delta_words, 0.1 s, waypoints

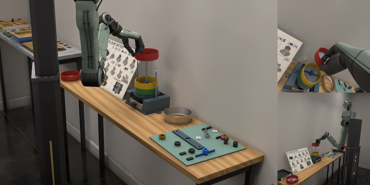R -22 656 2387, 23 97 7, 91 -24 34, 0, tips 21 48 148, 29 65 150, 4 60 150, -16 65 145. Base. Camera 966, 0 35 94, 100 0 0

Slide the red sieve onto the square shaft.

R down 15 ccw 1t500532485i497481491m501490495r500496498 B500500501
